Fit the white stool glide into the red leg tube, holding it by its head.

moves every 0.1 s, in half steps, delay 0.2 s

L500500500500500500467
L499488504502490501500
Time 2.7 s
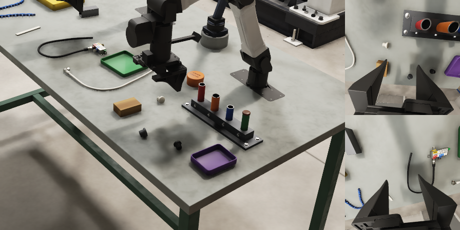C534 R424710721502600500558499418075 L510712602500600502559501419075

L498470513505474503500
L495458521507458507500
L493450524508446510500
L491450523508436513500
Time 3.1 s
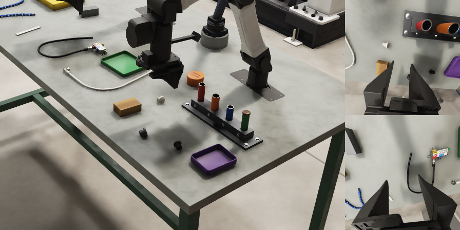C534 R424710721502600500558499418075 L510711602500600502561502421042

L492454521511432512500
L492458521512430514500
L492468521515430510500
L494478523518430505500
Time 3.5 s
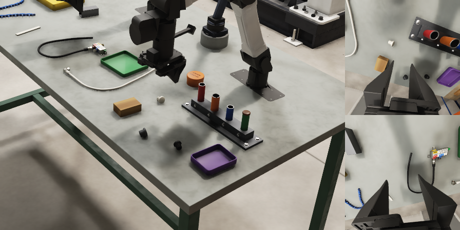C534 R424710721502600500558499418075 L509708605497600505578506438042

L494488525520432502500
L494496525523434499500
L492498521523436499500
L489500519523438499500
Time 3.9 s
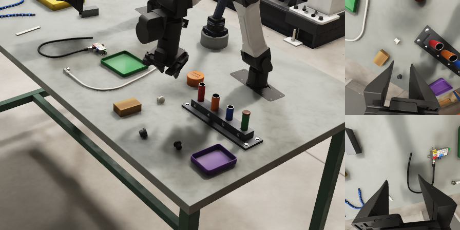C534 R424710721502600500558499418075 L508706606492599510592511463042

L489502516522438500500
L487506515520438499500
L485510511519438501500
L480510508515438503500
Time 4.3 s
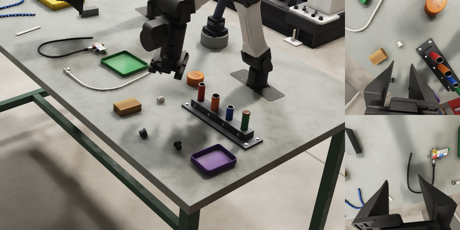C534 R424710721502600500558499418075 L507708608491598517599511489042

L478512504514438505500
L476514503513438506500
L474518502511438508500
L474522502511438508500
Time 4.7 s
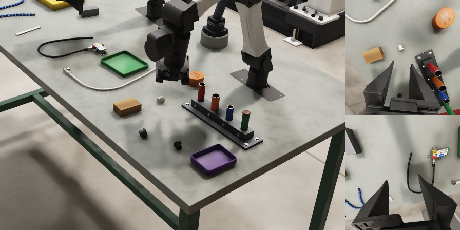C534 R424710721502600500558499418075 L507712610490597523599507514042

L474524499510436510500
L474528499510438510500
L472532498510438510500
L475536497509444509500
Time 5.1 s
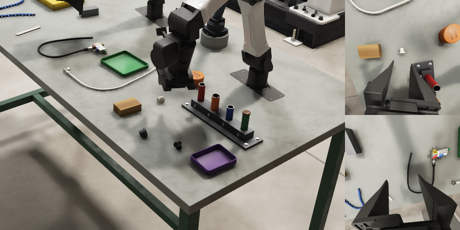C534 R424710721502600500558499418075 L506717611485596525592504539042

L478536500509452509500
L485538504508466506500
L490538510509480501500
L492530511507490500500
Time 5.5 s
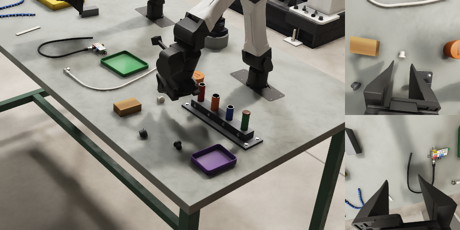C534 R424710721502600500558499418075 L505724613480594527581500558042

hold
hold
L494514508
hold
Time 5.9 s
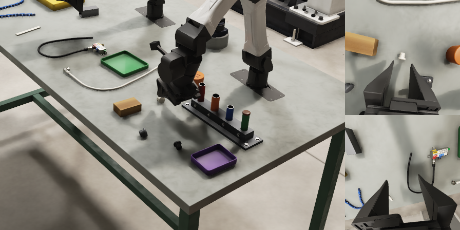C534 R424710721502600500558499418075 L504727614479594527578500562042

hold
L498516510
L491528513504498501500
L485540514
L483548517
L485550519
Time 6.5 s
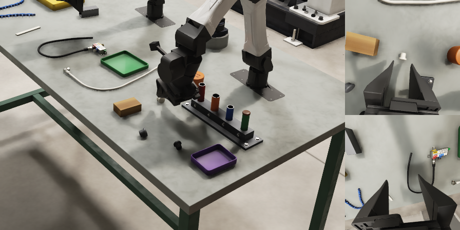C534 R424710721502600500558499418075 L504728613478594527578500563042

L487544518
L491534516506498499500
L494524513
hold
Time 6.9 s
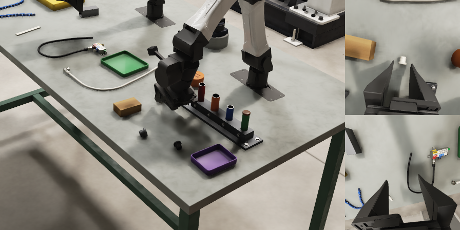C534 R424710721502600500558499418075 L503733615479594527578499562042

hold
hold
hold
L498514510506498499460
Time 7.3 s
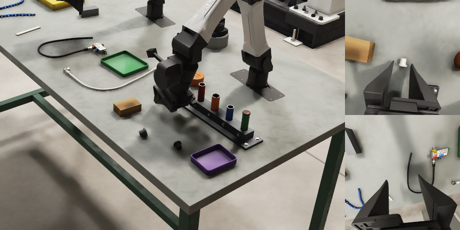C534 R424710721502600500558499418075 L502734616479594527578500563042

L499514512506498499460
L499514512506498499463
hold
L499512512
hold
